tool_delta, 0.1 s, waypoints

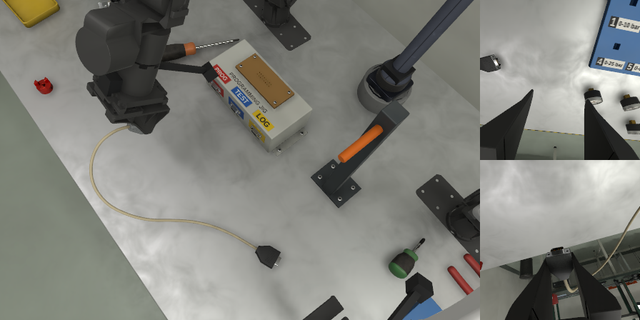R -153 578 295, -38 84 -38, 60 -8 -79, 32. L 165 573 -45, 0 100 0, 57 1 -82, 75. Camera 1487, 2 93 36, 100 -3 0

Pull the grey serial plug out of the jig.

R504494501500500500490
